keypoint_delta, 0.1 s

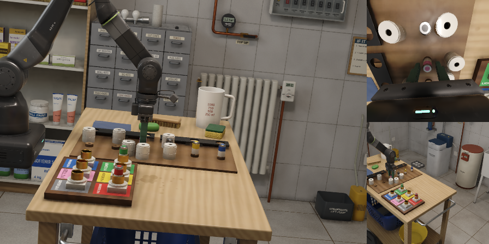R -74 545 1903, 0 100 0, 5 0 -100, 40. Base. Camera 1447, 3 24 97, 99 -10 0

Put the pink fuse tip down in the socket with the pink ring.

R500499501502501460498501540
